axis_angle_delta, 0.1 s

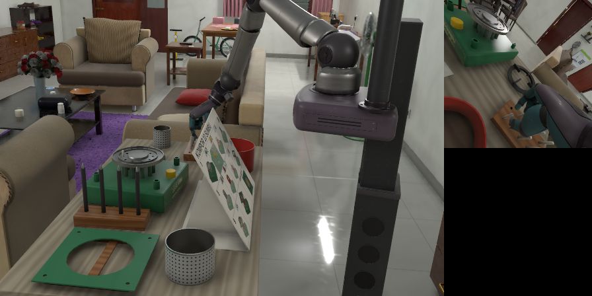R 550 -220 98, 0 0 -100, 86 52 0, 9, tips 15 29 125, 15 64 125, 6 43 74, -10 40 66, -21 39 59. Base. Camera -37 1343 666, 29 -89 -35, -95 -31 3

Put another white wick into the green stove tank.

position: 0.0 0.1 -0.2; gripper: 0.7; thumb: -0.1 0.3 -0.1; index: 0.0 -0.2 0.0; middle: 0.0 0.0 0.0; ring: 0.0 0.0 0.0; little: 0.0 0.0 -0.1
base: 0.0 0.0 0.0
